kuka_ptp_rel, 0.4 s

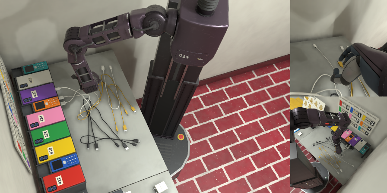R joints 25 69 -110 87 75 -52 -121, 22 -437 96, -14 -40 -91, -93 36 -1, 13, tips 14 22 90, 14 57 91, 5 37 62, -8 34 55, -18 33 50. Torso joints 928. Base. Camera 910 -199 1450, -54 4 -84, -12 98 12

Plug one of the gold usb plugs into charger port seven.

PTP_REL {A1 -3.84, A2 -0.98, A3 3.65, A4 -4.76, A5 14.88, A6 4.10, A7 -1.31}
GRIP(12.9)
